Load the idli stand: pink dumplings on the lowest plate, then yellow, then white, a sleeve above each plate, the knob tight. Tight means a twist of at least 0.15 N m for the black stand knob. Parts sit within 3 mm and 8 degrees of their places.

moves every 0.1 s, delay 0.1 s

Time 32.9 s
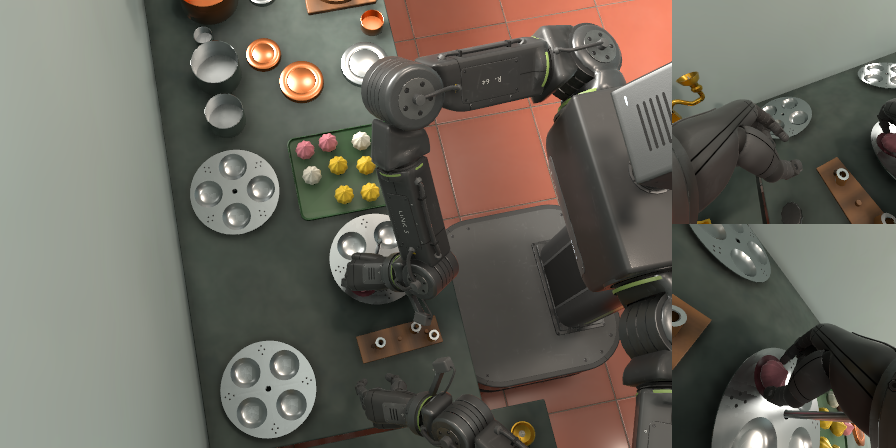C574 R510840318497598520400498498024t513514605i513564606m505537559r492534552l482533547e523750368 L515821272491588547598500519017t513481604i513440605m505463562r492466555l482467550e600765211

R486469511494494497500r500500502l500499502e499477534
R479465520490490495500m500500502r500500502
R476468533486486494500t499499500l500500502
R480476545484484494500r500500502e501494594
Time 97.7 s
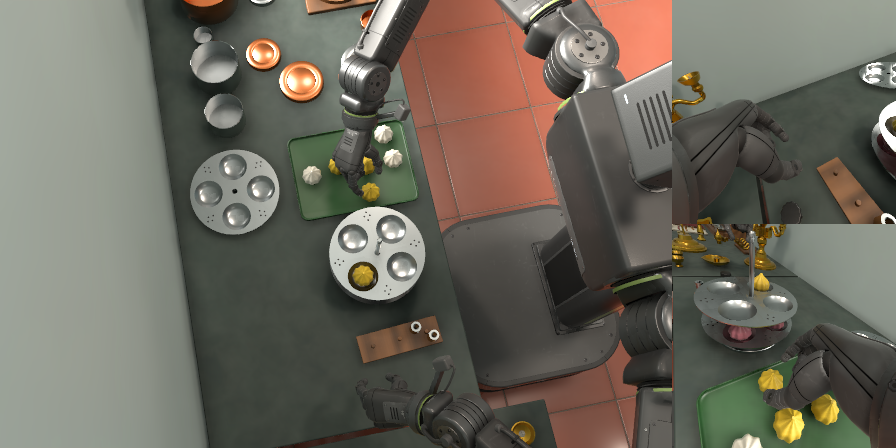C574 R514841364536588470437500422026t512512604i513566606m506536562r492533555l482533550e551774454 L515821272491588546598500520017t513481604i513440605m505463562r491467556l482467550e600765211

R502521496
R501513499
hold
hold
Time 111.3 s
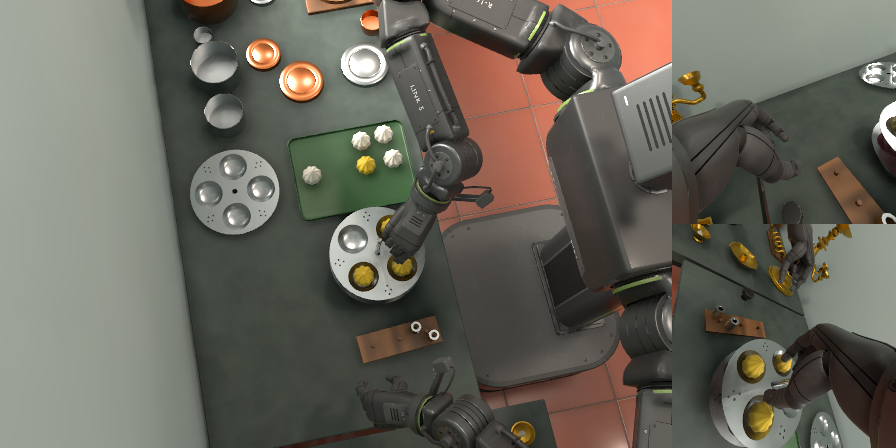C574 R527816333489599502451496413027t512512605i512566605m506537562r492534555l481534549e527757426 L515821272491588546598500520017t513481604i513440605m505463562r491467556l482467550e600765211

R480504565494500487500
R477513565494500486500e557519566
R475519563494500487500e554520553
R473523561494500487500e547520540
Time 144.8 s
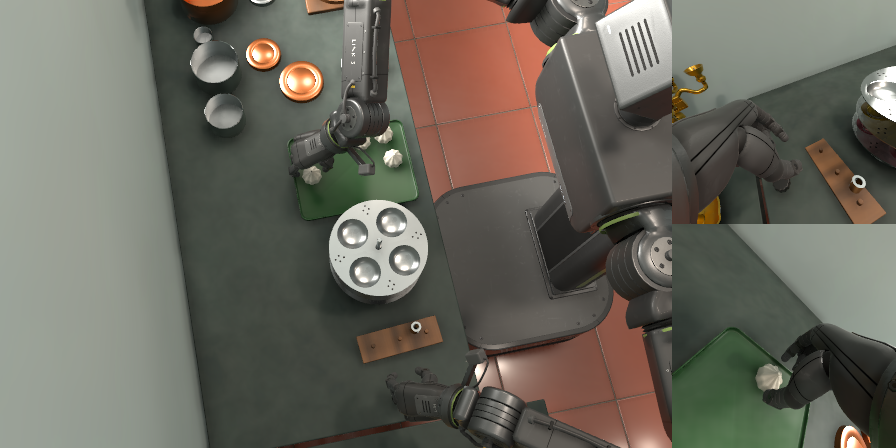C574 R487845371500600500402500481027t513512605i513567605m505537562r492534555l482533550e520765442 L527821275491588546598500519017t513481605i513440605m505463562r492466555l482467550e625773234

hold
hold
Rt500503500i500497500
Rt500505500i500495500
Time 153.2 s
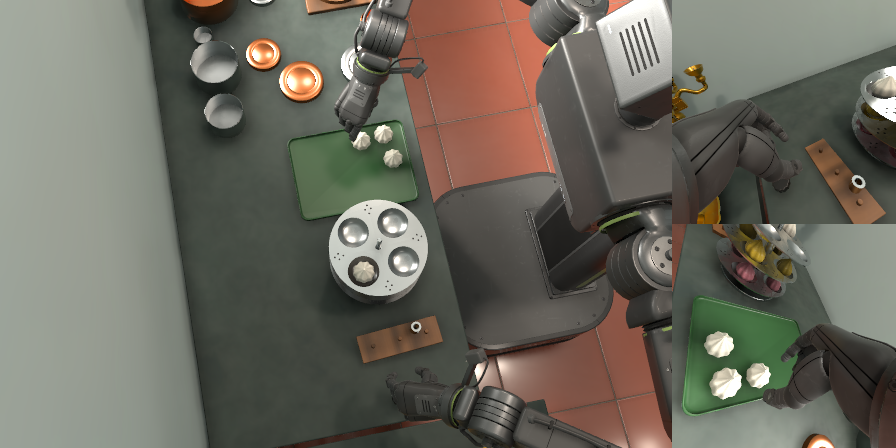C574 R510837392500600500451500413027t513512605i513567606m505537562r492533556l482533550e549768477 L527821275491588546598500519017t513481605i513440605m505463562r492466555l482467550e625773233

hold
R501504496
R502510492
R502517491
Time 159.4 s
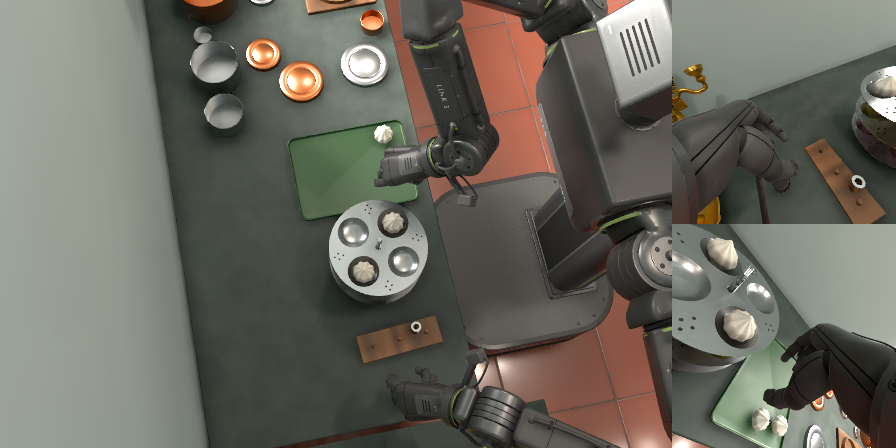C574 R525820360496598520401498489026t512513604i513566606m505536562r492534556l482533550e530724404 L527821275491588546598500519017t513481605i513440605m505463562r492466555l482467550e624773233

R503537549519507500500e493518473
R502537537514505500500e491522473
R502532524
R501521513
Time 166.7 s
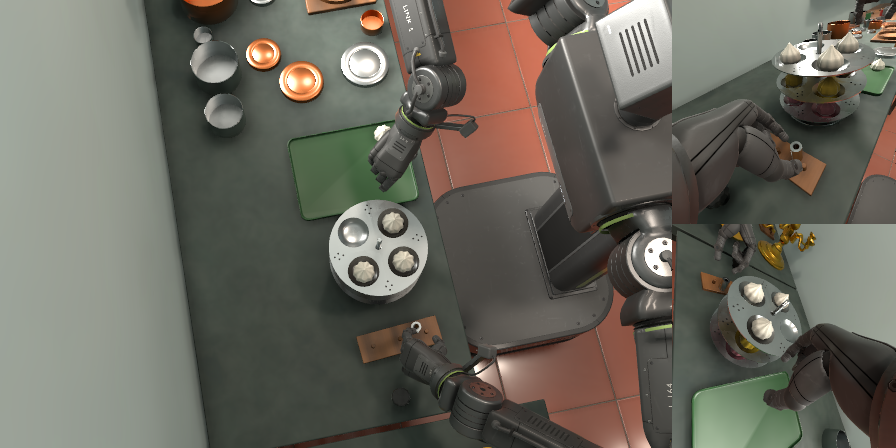C574 R522814362495600505444501417027t512512604i512566605m506536563r492534555l482533550e527746447 L537836293517585550595500468017t513481605i513440605m505463562r492466555l482467550e614774232

R488527563490496485500e555543572
R488530561490496485500e555546559
R488535559491496486500
R489539555492496488500
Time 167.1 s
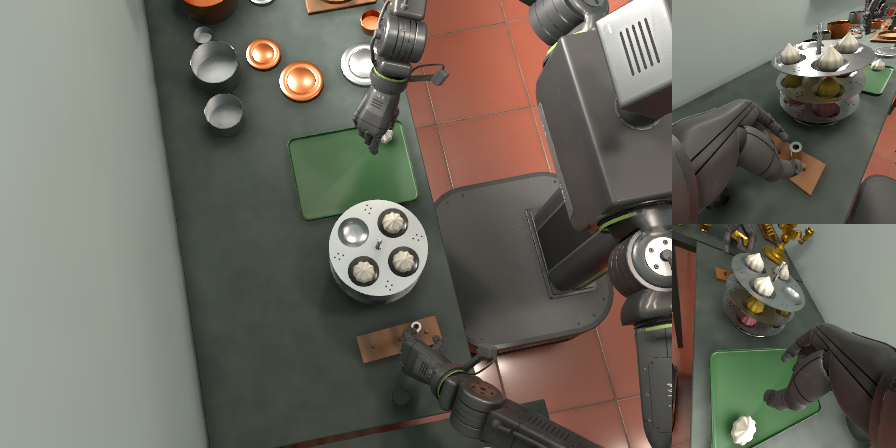C574 R519825384514599492449501414027t512512604i512566605m506536563r492534555l482533550e548764476 L537836293517585550595500468017t513481605i513440605m505463562r492466555l482467550e614774232

R492538542494497491500
R496533528
R498522515
hold
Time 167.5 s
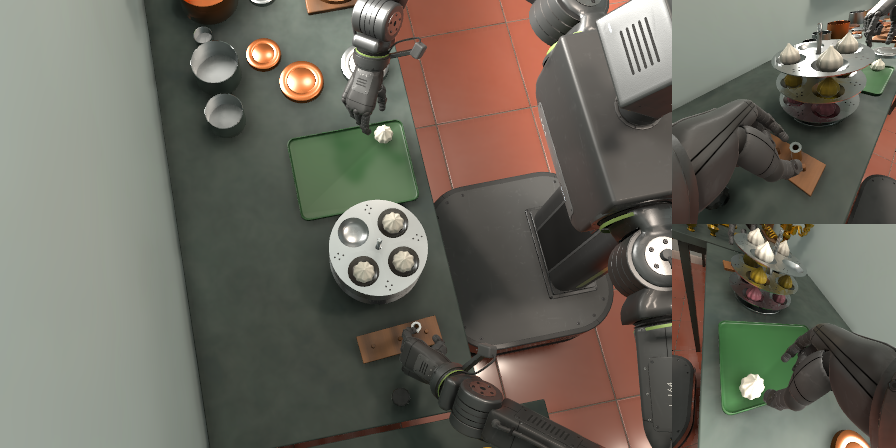C574 R517836395523597487451500413027t512512604i512566605m506536563r492534555l482533550e555770480 L537836293517585550595500468017t513481605i513440605m505463562r492466555l482467550e614774232

hold
R501501501
hold
hold
R507502496 L498502505
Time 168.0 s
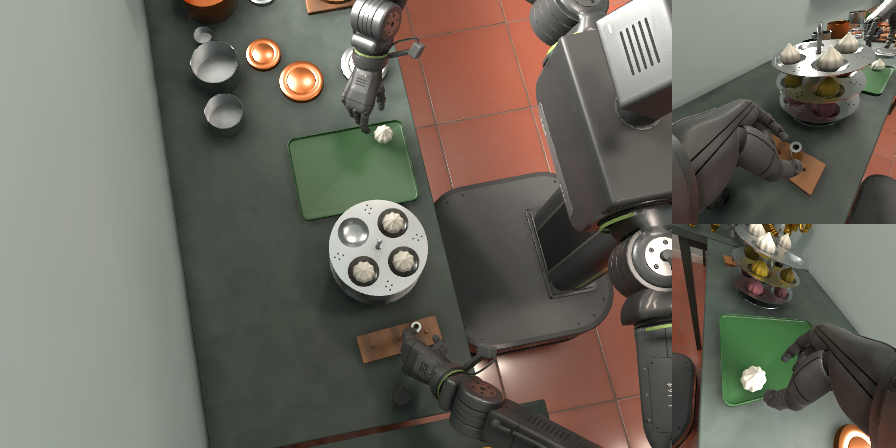C574 R517837395522597488451500413027t512512604i512566605m506536563r492534555l482533550e555770481 L537836293517585550595500468017t513481605i513440605m505463562r492466555l482467550e614774232

R513506493 L495505510
R516514492 L493512513
R514522493 L494517513
R509525495e494510495 L496520509
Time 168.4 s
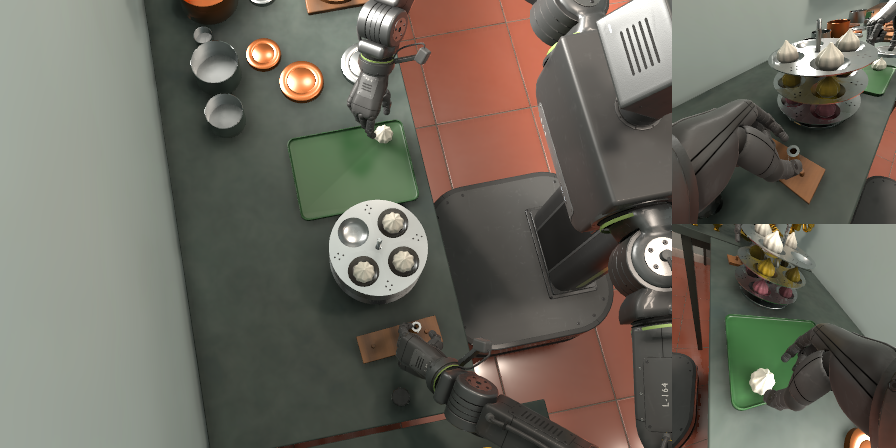C574 R520841393522597488451500413027t512512604i512566605m506536563r492534555l482533550e554771480 L535839296517585550595500467017t513481605i513440605m505463562r492466555l482467550e609775232

R505524498e494513496 L499520505e486502501
R503516499499499500500 L500514502
R502508500
hold
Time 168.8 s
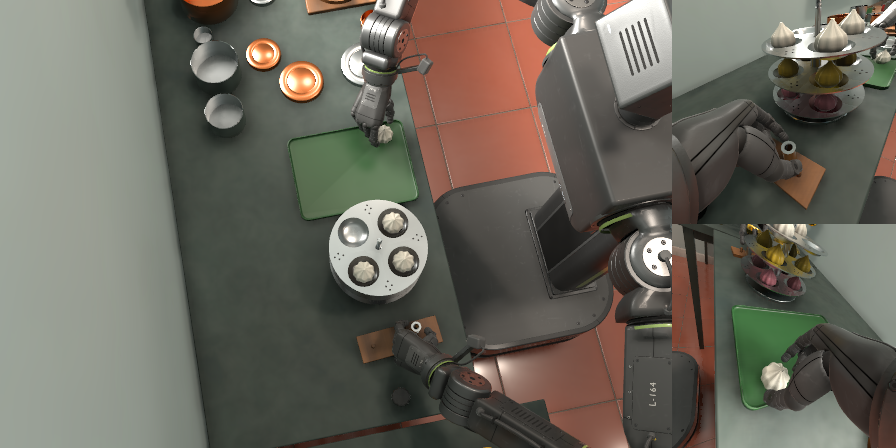C574 R521847392523597487452500412027t512512604i512566605m506536563r492534555l482533550e552774479 L534844297517585550595500467017t513481605i513440605m505463562r492466555l482467550e605775233

R501501500500500500500t500503500i500497500 Lt500497500i500502500
Rt500505500i500495500 Lt500495500i500504500
Rt500505500i500495500 Lt500495500i500504500
Rt500504500i500495500 Lt500495500i500504500
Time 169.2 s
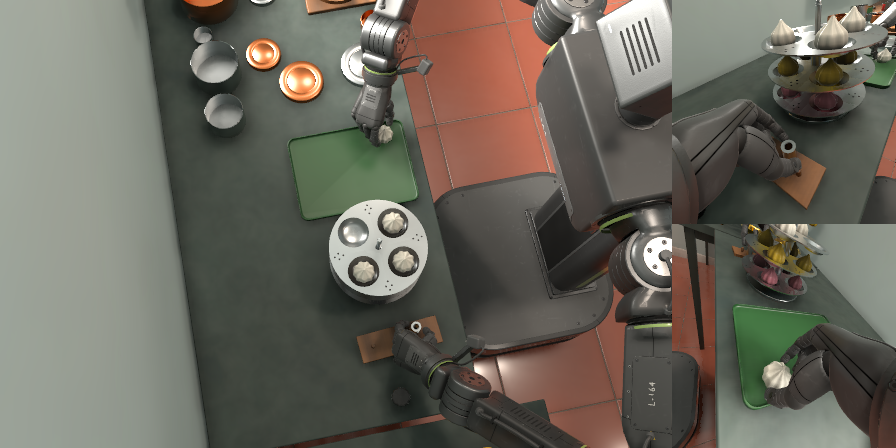C574 R521847392523597487452500412021t512516604i512562605m506536563r492534555l482533550e552774479 L534845297517585550595500468011t513477605i513443605m505463562r492466555l482467550e605775233

Rt500504500i500495500 Lt500496500i500504500
Ri500495500 Lt500496500i500504500
Rt501502500i501497499m500500499 Lt500496500i500505500
Rt501503500i501496499m500500498r500500498l501500498 Lt500498499i500502499
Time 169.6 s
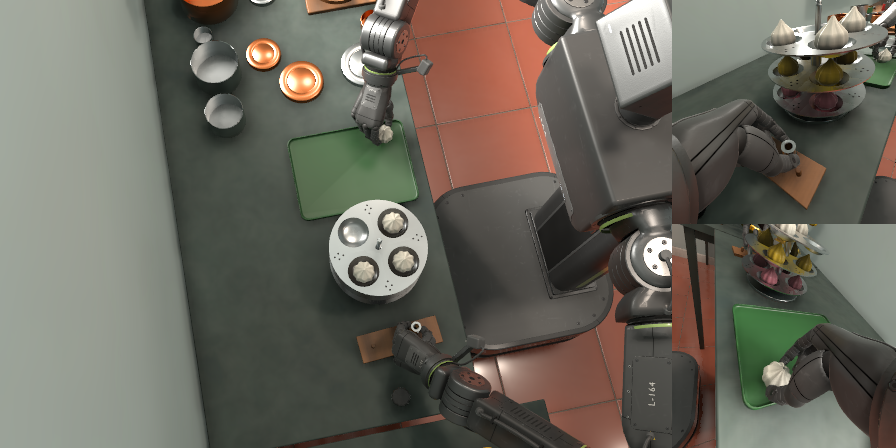C574 R521847392523597487452500412018t512517604i513560606m506536562r492534555l482533550e552774479 L534845297517585550595500468006t513474605i513446606m505463562r492466555l482467550e605775233

Rt501505499i501495499m500500497 L501497500t500496498i500504498m500500498r500500498l501500498
Rm500500497r500500497 L499487501m500500497
R501498500l500501498 L497472502t501494499i501505499r500500497l501500498
R500490498 L492454505m500500497l500500498
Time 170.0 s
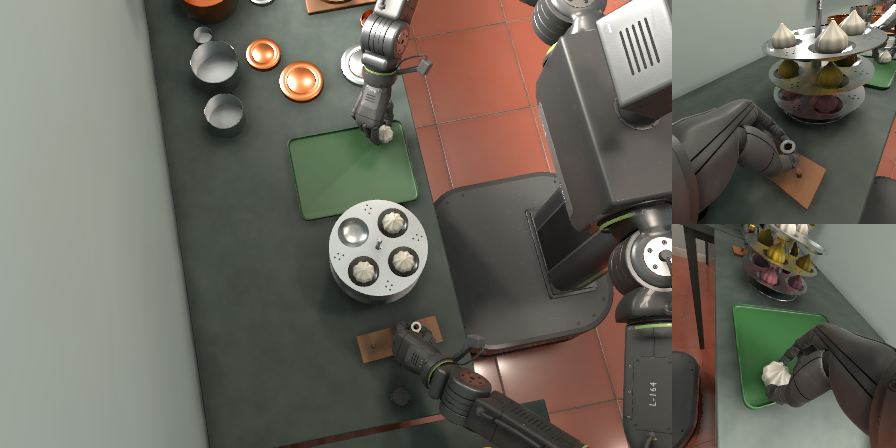C574 R521847392523597487452500412017t513518604i513559605m506536559r492534552l482533547e552774479 L534841297517585550595500468006t513473604i513447605m505463560r492467553l482467548e606774233

R498479494 L487440508r500499498
R495466484t500504500m500500499r499501499 L483431510
R491458472 L481427512501500500500
R488454461 L479426512e484480502
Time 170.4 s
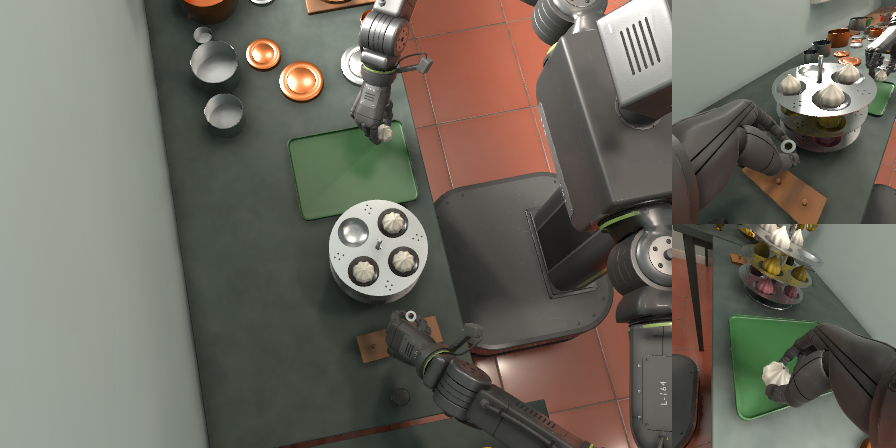C574 R520839388523597487452500412017t513518604i513559605m506536558r491535551l482534546e550772478 L528821300517585550595500468005t513473605i513447605m505463558r492466551l482467547e606771233

R486454455 L480430512t500495499l500499499e480479503
R486457450 L483448510e482481503
R486460448 L488469508
R486463445e460477457 L493486505
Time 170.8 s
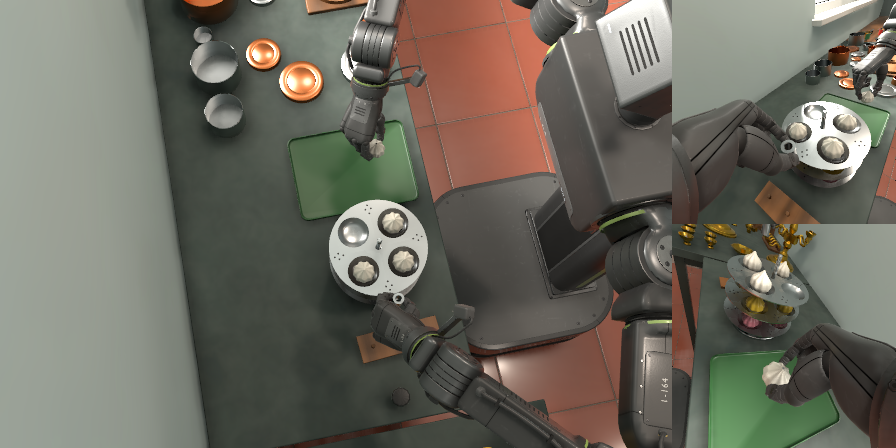C574 R515825373523597488452500412016t513519605i513558605m506536558r491535551l482534546e538766468 L522803303517585550595500468005t512473605i513447605m505463558r492466551l482466546e600765233

R486465444e462477452
R486468442e465477449
R486472441
R487478439
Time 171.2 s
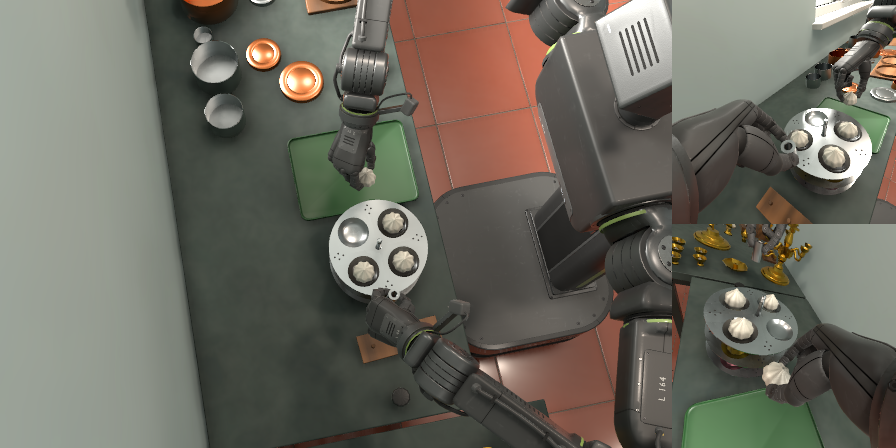C574 R510814355523597488452501412016t513519605i513558605m506536558r491535551l482534546e526759453 L521802304517585550595500468005t512473605i513447605m505463558r492466551l482466546e599764234

R488486440 L501499501
R490498451
R494509466
R497511482
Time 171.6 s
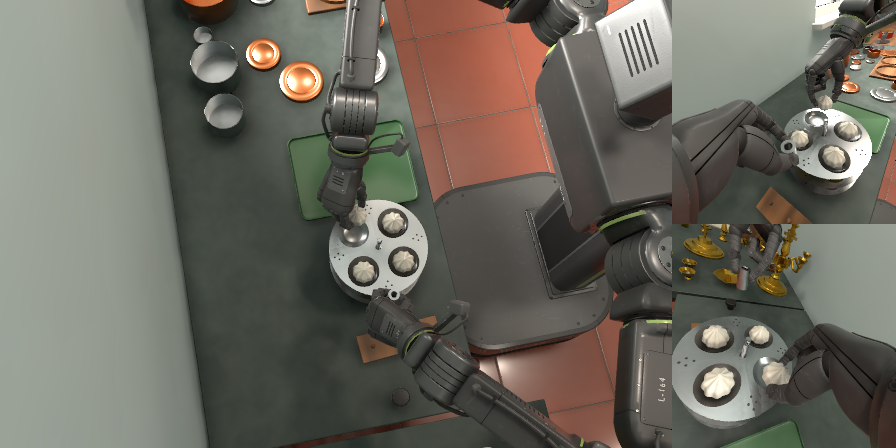C574 R506812338523597488452501412016t513519604i513558605m506536558r491535551l482534546e519758437 L521802304517585550595500468005t512473605i513447605m505463558r492466551l482466546e599764234

hold
hold
hold
hold
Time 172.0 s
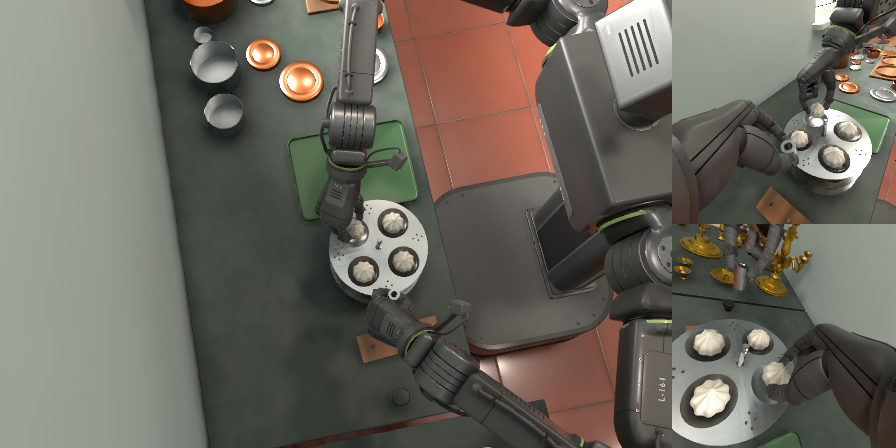C574 R506814336523597487452500412016t513519604i513558605m506536558r491535551l482534546e518759435 L521802304517585550595500468005t512473605i513447605m505463558r492466551l482466546e599764234

R500504500501500500500e499499496 Lt502495499
R499509500502500499500t501505499i500496499e498500494
R499513500
R500514501t501503500i500497500
R501510501t500501500i500499500
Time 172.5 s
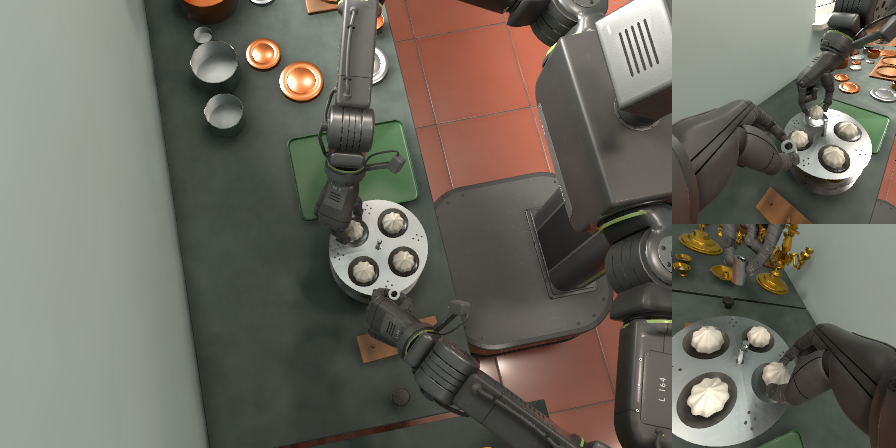C574 R505817335524597489452502412015t513519604i513558605m506536558r491535551l482534546e518759433 L521802304517585551595500468005t513473605i513447605m505463558r492466551l482466546e599764234

Rt499499500i501500500
Rt500498500i501501500
Rt500498500i500502500
Rt500497500i500503500
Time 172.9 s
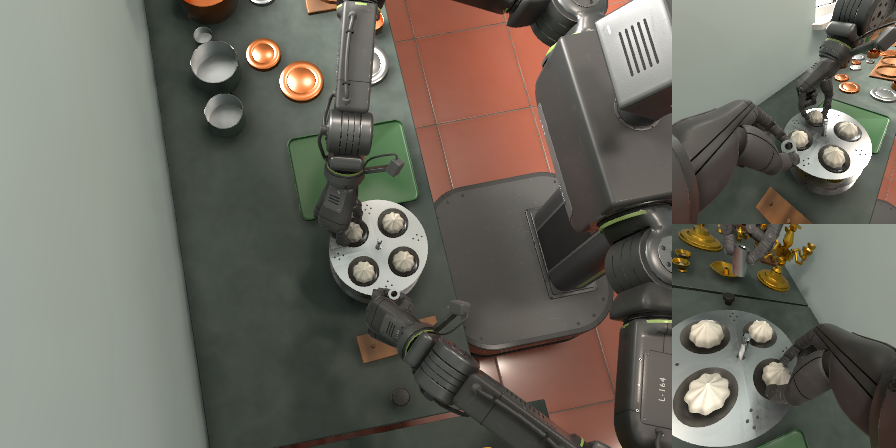C574 R505819335524597489452502412018t513517605i514560605m506536558r491535551l482534546e517760433 L521802304517585551595500468005t514473605i513447605m505463558r492466551l482466546e599764234

Rt500498500m500500501r500500501l500500501
Ri500502500m500500503r500500502
Rm500500503r500499503l500499502 L501499502
Ri499501500m500500503l501499502 L499496508
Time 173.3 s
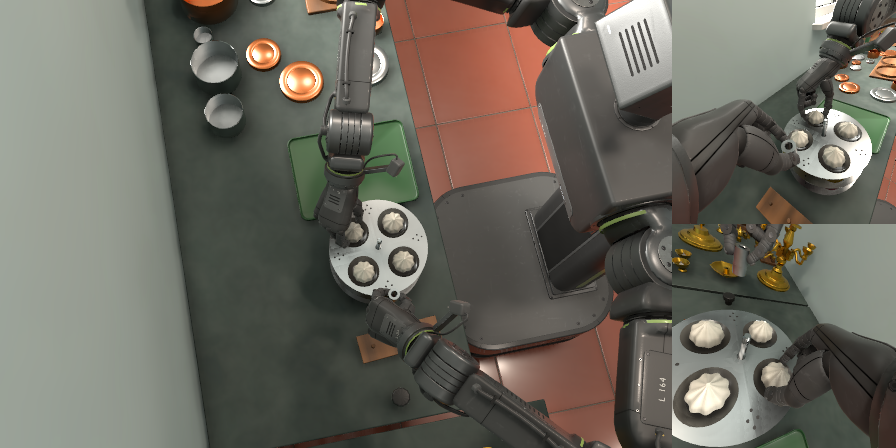C574 R505819335524597489452502412021t512515605i513563605m506536560r491534553l482533548e517760433 L521802304517585551595500468005t514473605i513447605m505463558r492466551l482466546e599764234

Rl501499502 L498493517
Rr500500501 L495491532
R500498502500501500500r500500501l500500501 L492492544
R500490503500503500500 L490495553
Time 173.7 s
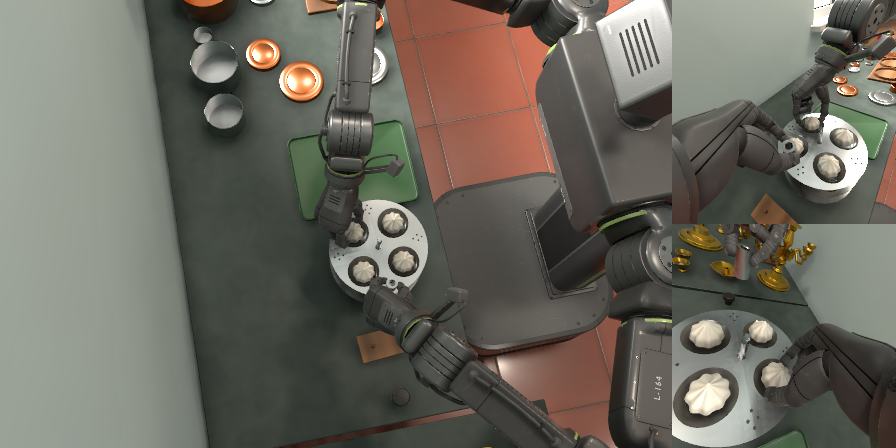C574 R505819335524597489452502412022t512515605i512563605m506536562r491534555l482532550e517760433 L520800312517585550595500468005t514473605i513447605m505463558r492466551l482466546e593761235

R499482507500506500500t500498500i500502500 L490500555
R498478514500512500500t500492500i500508500 L493507546e462488516
R499481521499517501500t500487500i500513500 L496512532e472492513
R503489528500522501500t500483500i500516500 L499510518
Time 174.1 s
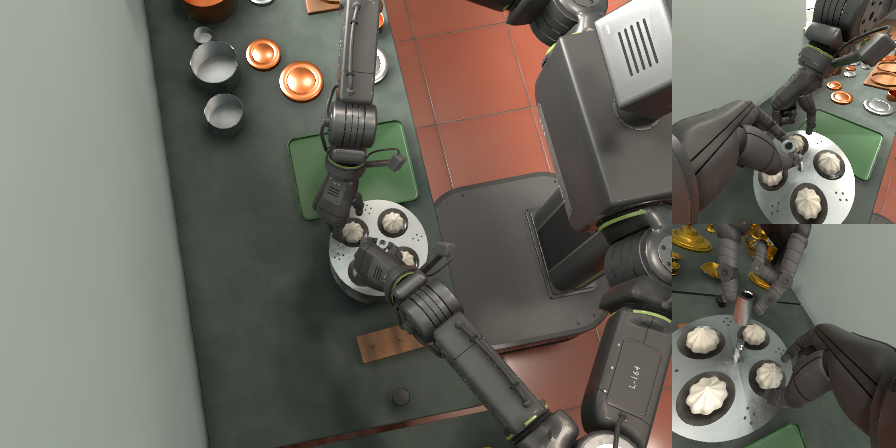C574 R504814339522597487442502418033t512508605i512571606m506536562r491534555l482533550e519756437 L517801327518585550595500467005t514473605i513447605m505463558r492466551l482466546e580757240

R507497531500523501500t500484499i500515499 L500506508
R512503531500524501500t500490499 Lt499495498
R514506531499524501500
R515507531499525501500e511502523
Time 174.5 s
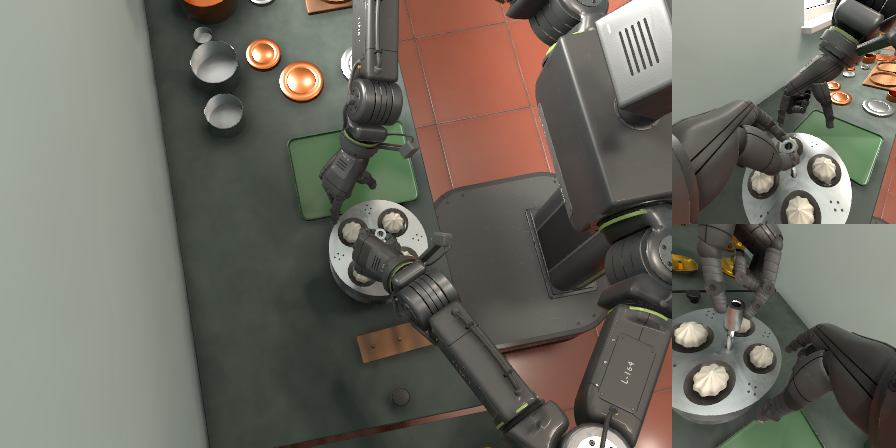C574 R507814348517597481423501436055t512493604i512585605m506536562r491534555l482533550e523755446 L516803329517585550595500467005t512473604i513447605m505463558r492466551l482466546e579757241

R514506531499524500500e511503522
R511504531499519500500
R507503530500513500500 Lt502495499
R504502522500507500500
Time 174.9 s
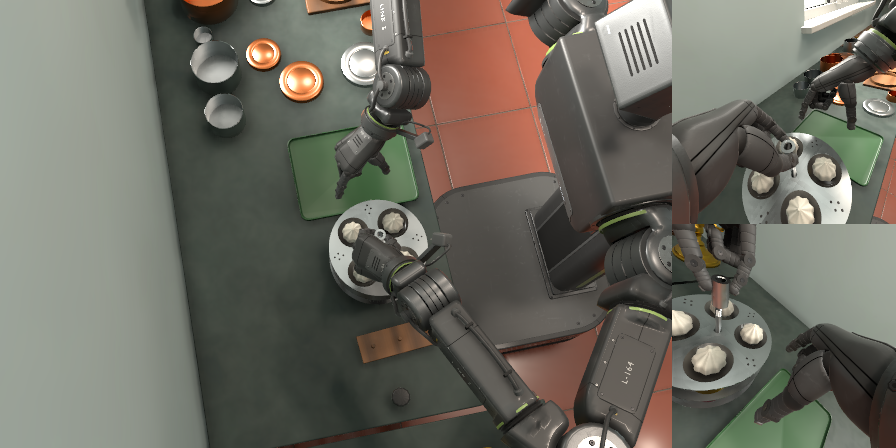C574 R510815358512597477411500455056t512493604i512586605m506536562r491534555l482533550e527756453 L516803329517585550595500468005t512473604i513447605m505463558r492466551l482466546e579757241

R502501513
hold
hold
hold
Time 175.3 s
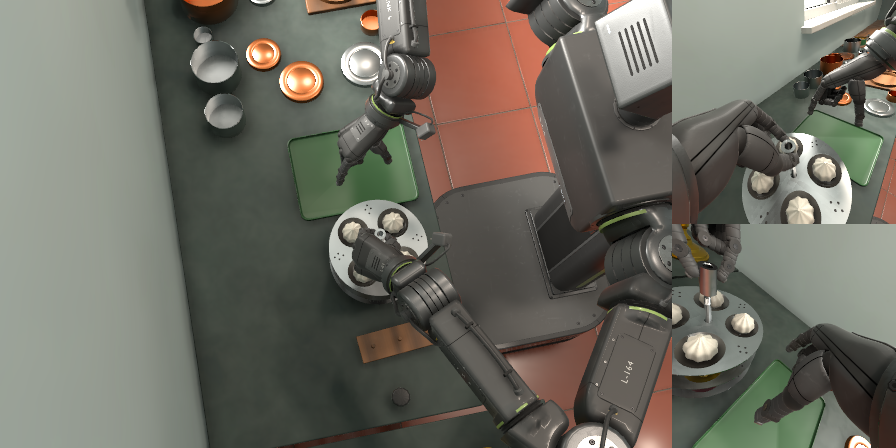C574 R510816361511597476410500457056t512493604i512586605m506536562r491534555l482533550e529757456 L516803329517585550595500468005t513473604i513447605m505463558r492466551l482466546e579757241

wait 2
L502502500499500501500
L502505500498500501500
L502508500498500501500
L502509501498500501500
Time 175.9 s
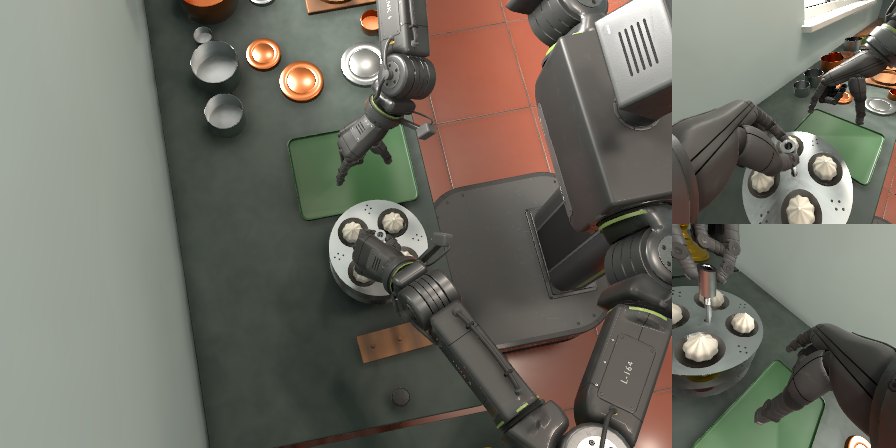C574 R510816361511597476410500457056t512493604i512586605m506536562r491534555l482533550e529757456 L517804328517585549595500468005t513473604i513447605m505463558r492466551l482466546e579757241

L502507501
hold
hold
R501499500
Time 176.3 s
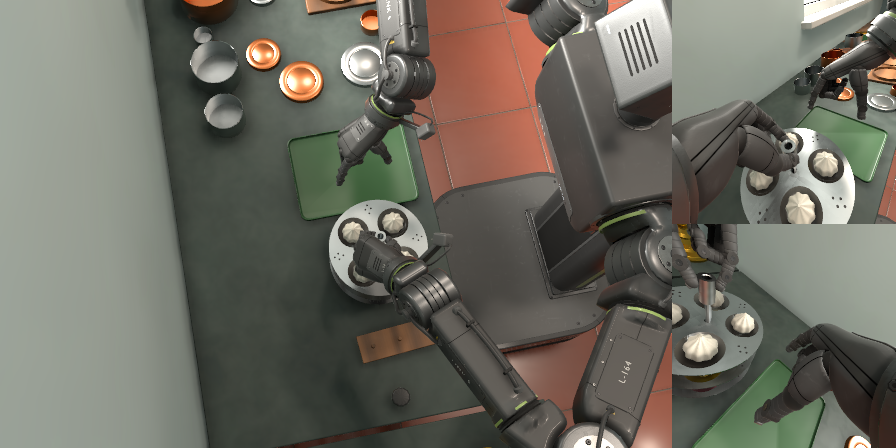C574 R510816361511597476410500457056t512493604i512586605m506536562r491534555l482533550e529757456 L517806328516586548595501468005t513473604i513447605m505463558r492466551l482466546e578758241

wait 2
L501506500
L501512500
L501518500
L501521500
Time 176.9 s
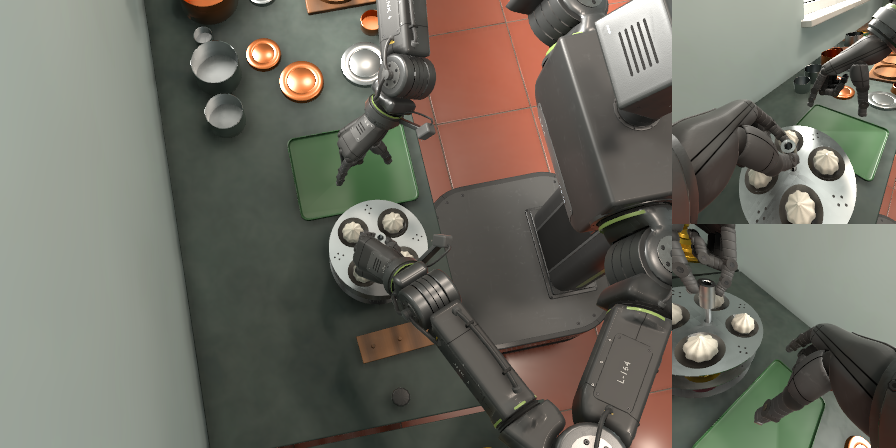C574 R510816361511597476410500457056t512493604i512586605m506536562r491534555l482533550e529757456 L517809328516586548595501468005t513473604i513447605m505463558r492466551l482466546e578759241

L501519500
L501516501t500496499i500504499
Lt500499500i500501500
Lt500501500i500499500
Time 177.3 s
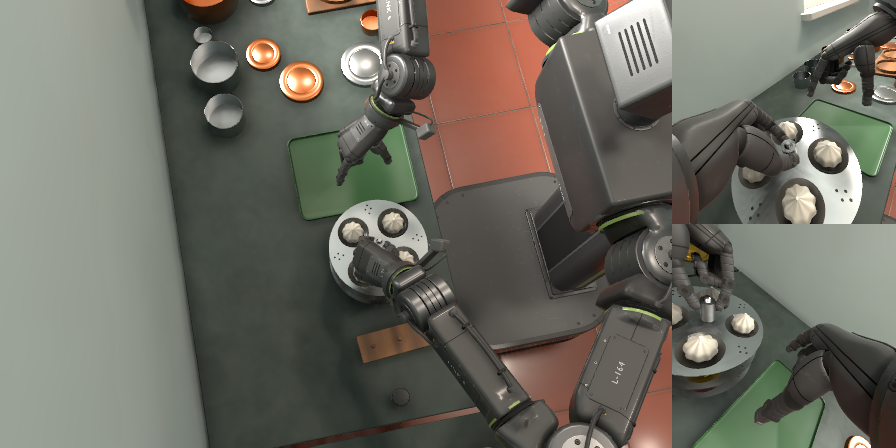C574 R510816361511597476410500457056t512493604i512586605m506536562r491534555l482533550e529757456 L517815328516586548595501468006t513473605i513446605m505463558r492466551l482466546e577762241

Lt500501500i500499500
L501500500t500502500i500498500
Lt500503500i500497500
Lt500507500i500494500m500500501r500500501l500500501
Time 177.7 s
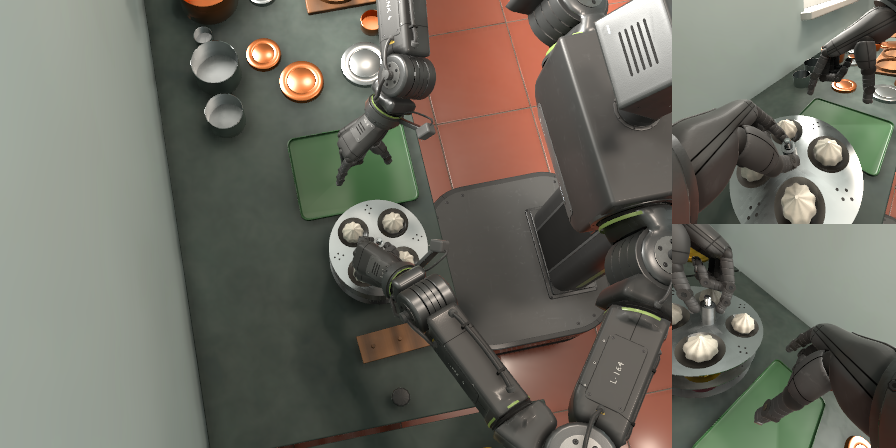C574 R510816361511597476410500457056t512493604i512586605m506536562r491534555l482533550e529757456 L517815328516586548595501468009t513475605i513444605m505463558r492466551l482466546e577762241

Li500496500m500500502r500500502
Lr500501502l501501502
Lm500500503r500501502l501501502
Lm500500503r500500502l500501502
hold
L501498500r500500501l500500501
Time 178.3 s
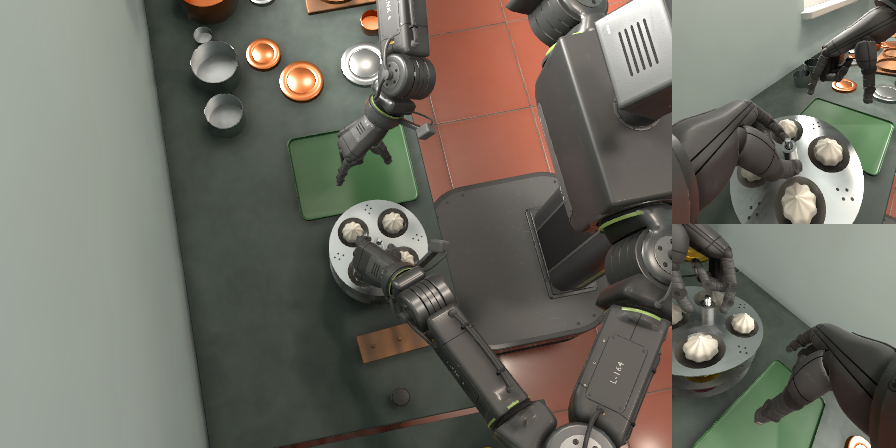C574 R510816361511597476410500457056t512493604i512586605m506536562r491534555l482533550e529757456 L517815328516586548595501468017t513481605i513440606m505463562r492466555l482468549e577762241

L501493495e504494499
L501487486498499500500t500502500i500498500
L504485470495495500500t500507500i500493500
L508487455490491501500
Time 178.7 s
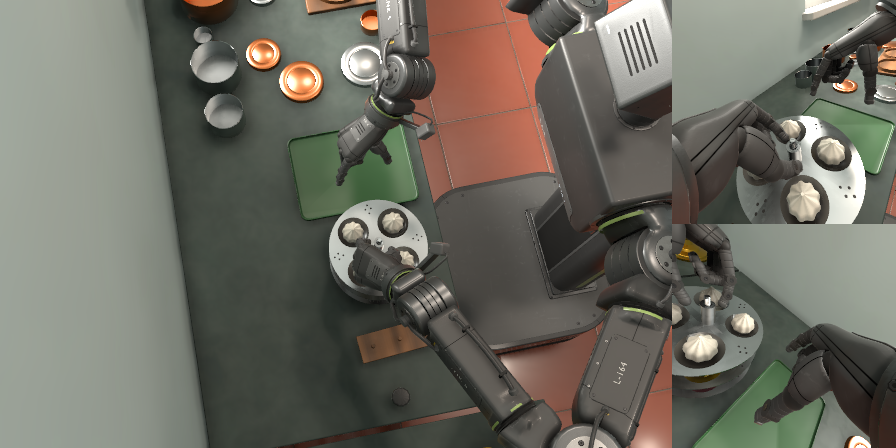C574 R510816361511597476410500457056t512493604i512586605m506536562r491534555l482533550e529757456 L516813326516587548595500468019t513482605i513439606m505463562r492466555l482468550e578761241

L512495445487488501500
L514503440485486501500
L515511439484485501500
L515517439483484501500e540511491
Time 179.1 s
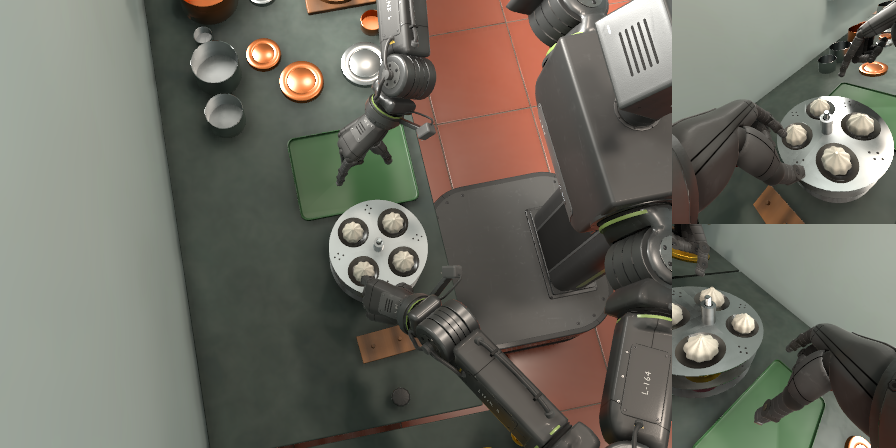C574 R510816361511597476410500457056t512493604i512586605m506536562r491534555l482533550e529757456 L520813306508593536599498483027t513488605i513433606m505463562r492466555l482468550e594762235

L516521440482484500500e537512493
L516524441482484500500e536513494
L516527443482484501500
L516530444483484501500
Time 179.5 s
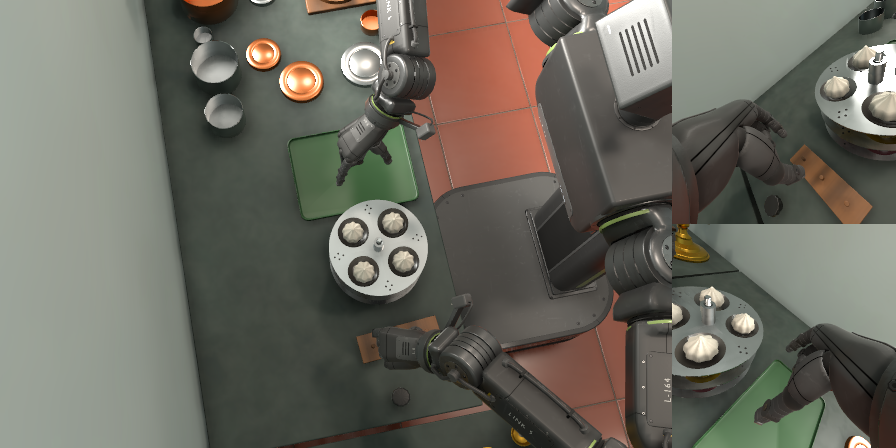C574 R510816361511597476410500457056t512493604i512586605m506536562r491534555l482533550e529757456 L525820286503598519600497501027t513488605i513433606m505463562r492466555l482468550e607766233

L515535447483485501500
L514539452485486501500
L511538463489490500500
L507533476493494500500
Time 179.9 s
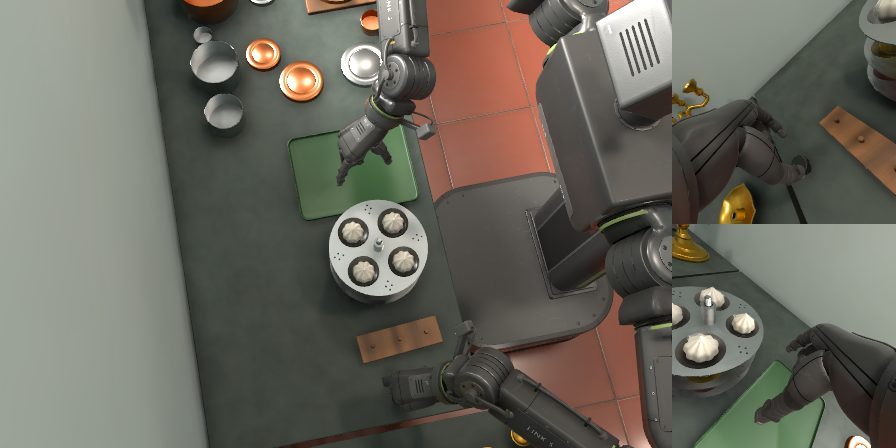C574 R510816361511597476410500457056t512493604i512586605m506536562r491534555l482533550e529757456 L529832270500600503599499517027t513488605i513433606m505463562r492466555l482468550e614771232

L504522488
hold
L502504498
hold
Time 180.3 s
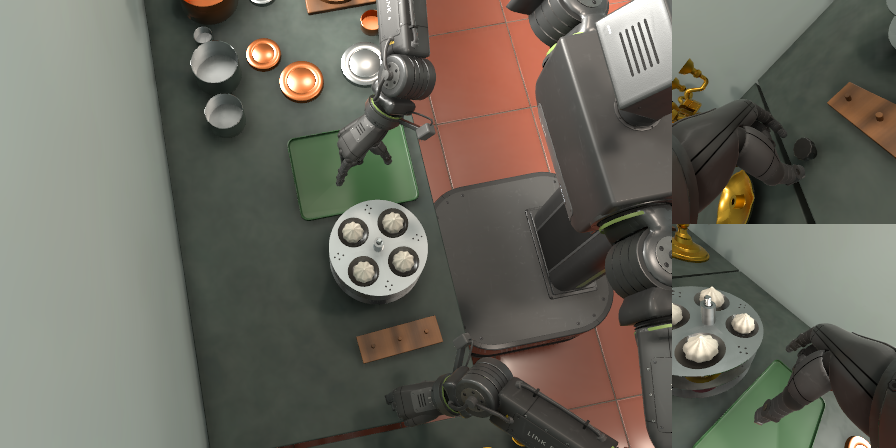C574 R510816361511597477410500457056t512493604i512586605m506536562r491534555l482533550e529757456 L529838266500600500598500519027t513488605i513433606m505463562r492466555l482468550e614772232

hold
L501499501
Li500499500m500500501
Lt500505501i501493501m499500510
Lt500513501i504487501m499490528
